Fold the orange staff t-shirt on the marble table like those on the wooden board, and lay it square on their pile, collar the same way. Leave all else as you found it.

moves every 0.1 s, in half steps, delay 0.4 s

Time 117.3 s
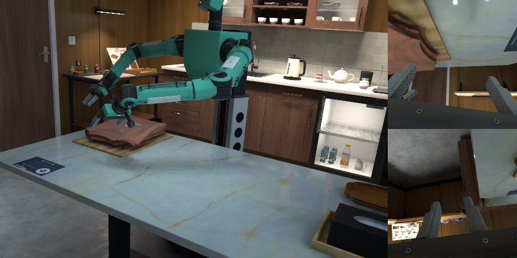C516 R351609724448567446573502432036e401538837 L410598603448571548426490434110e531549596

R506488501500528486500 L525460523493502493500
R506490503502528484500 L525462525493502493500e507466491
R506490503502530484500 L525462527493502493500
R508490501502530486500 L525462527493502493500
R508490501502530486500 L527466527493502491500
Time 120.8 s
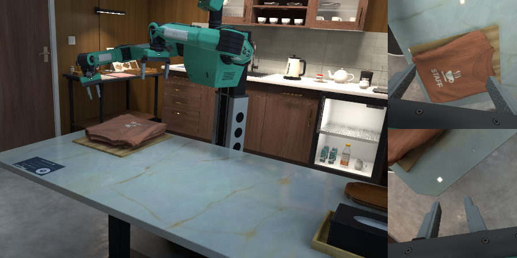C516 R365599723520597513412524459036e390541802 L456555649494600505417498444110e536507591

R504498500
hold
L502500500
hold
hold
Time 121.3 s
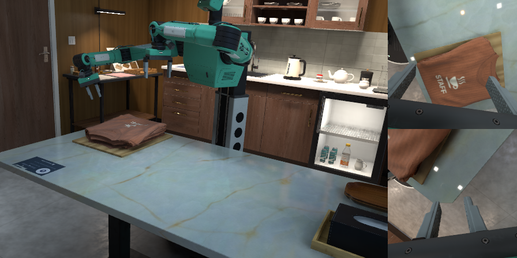C516 R367599722533594508409534478036e390543802 L459554651500600500417499444110e533503593

hold
L502500502
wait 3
B501498504
B503494514
B506488529
B510481544
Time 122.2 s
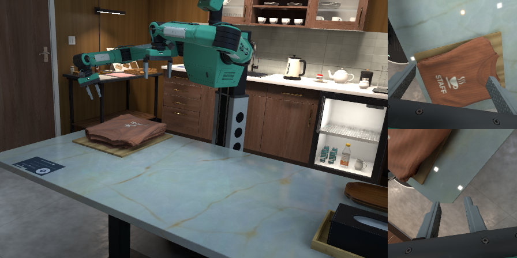C516 R367599722533594508409534478036e390543802 L459555651500600500417500444110e532504593

B513476556
B516472566
B517470571
B517470571
B516471570
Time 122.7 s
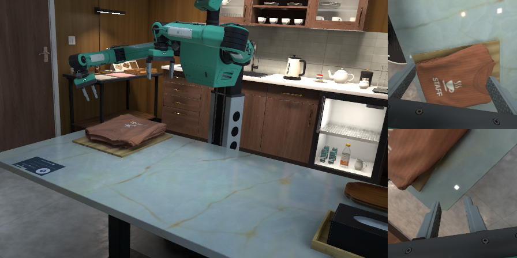C516 R364599704532594512412534467036e377543786 L464555646499600500425499434110e544504597

B515474564
B513477555
B509483541
B506489527
B502495512
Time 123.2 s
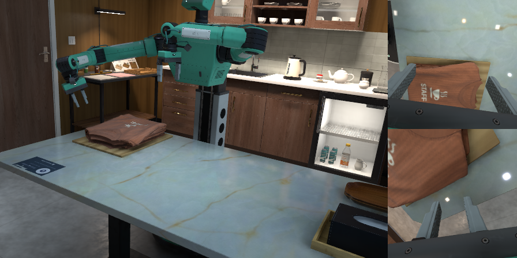C516 R364599668528594520423534445036e355543750 L475555636500600500444500417110e565504610

hold
hold
hold
hold
R501516494507500493500
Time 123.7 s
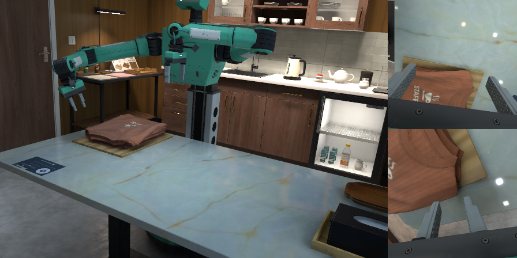C516 R366599655526594522428534439036e350543737 L480555634500600500451500413110e572504615

R501532488512500484500 L502498502
R502540484516500482500
R500536484514500482500
R500538484514500482500
R500538486514500482500
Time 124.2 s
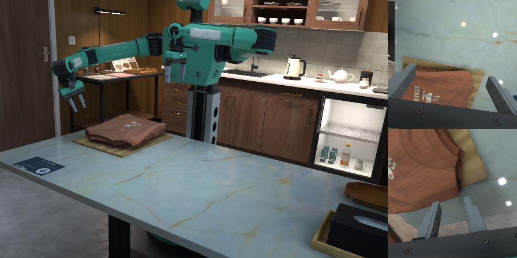C516 R366601655529592525430539440036e351544735 L480555634500600500451499413110e572504615

R507536493513500486500
R512532501511500489500
R515530504511500489500
R515532504511500489500
R515532504511500489500
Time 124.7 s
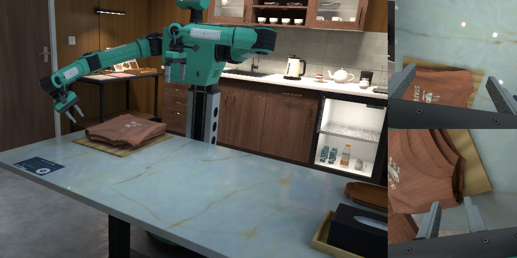C516 R366613650545581538438559448036e361551719 L480555634500600500451500413110e572504615

R513530505509500489500
R509516505
R504504504
hold
hold
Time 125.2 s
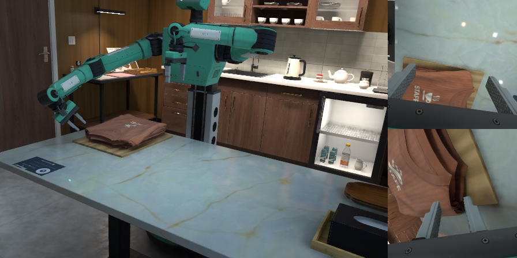C516 R369622650554571545446570454036e369556711 L480555634500600500451500413110e572504615

R506504517
R512508533
R516510536
R521506528500500500500
R522504520
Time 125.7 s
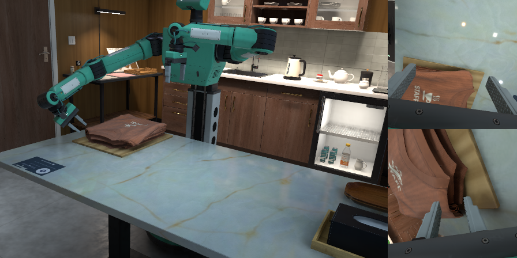C516 R370623651554571546446571454036e368557712 L480555634500600500451500413110e572504615

R522500518
R520498516
R518498516
R516496514
R514496513
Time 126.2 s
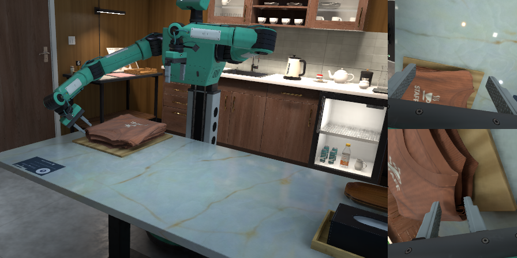C516 R375625658554571546446571454036e363559721 L480555634500600500451500413110e572504615

R514494513
R514494513
R511494509
hold
R502498502
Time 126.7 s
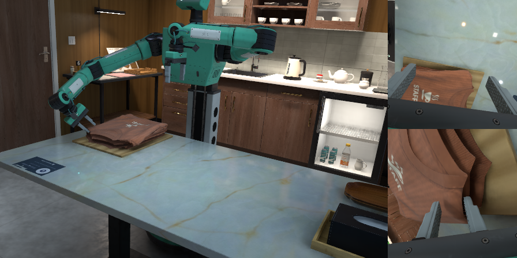C516 R378624661554571546446571454036e361560726 L480555634500600500451500413110e572504615

hold
hold
hold
R504498504500500500494
R505498505500500500488
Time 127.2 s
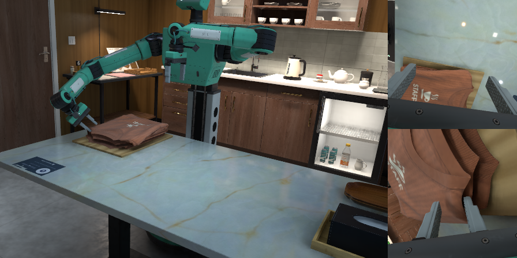C516 R379624662554571546446571454036e360560727 L480555634500600500451500413110e572504615

R504500504
R502500502500500500494
R500502500
R498502500500500500494
R498502500
R500502498500500500494
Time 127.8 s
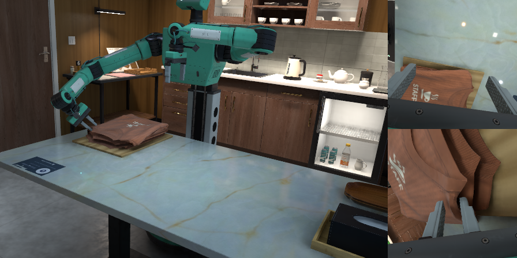C516 R380624662554571546446571454018e360560727 L480555634500600500451500413110e572504615

R500502498500500500494
R498502498
R496504498
R498504498
R498502498
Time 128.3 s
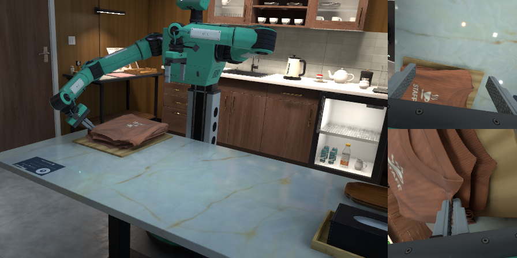C516 R379625662554570546446571455004e361561726 L480555634500600500451500413110e572504615

R498500498500500502490
hold
R500500500498500502500
hold
hold
